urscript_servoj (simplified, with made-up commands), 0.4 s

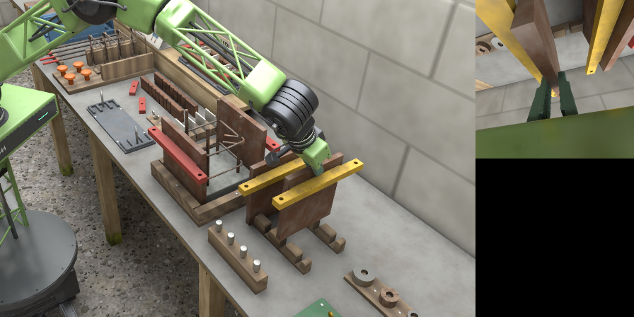R joints 9 50 65 32 55 101, 1112 -61 241, 28 39 -88, -80 59 1, 14. Torso joints 623. Base. Camera 1168 -975 950, -21 77 -61, 95 30 5
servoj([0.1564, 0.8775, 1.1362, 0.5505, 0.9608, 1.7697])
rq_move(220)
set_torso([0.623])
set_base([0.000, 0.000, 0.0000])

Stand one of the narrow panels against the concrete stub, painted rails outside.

servoj([0.1579, 0.8267, 1.0255, 0.5103, 1.0947, 1.8561])
rq_move(255)
set_base([0.000, 0.000, 0.0003])
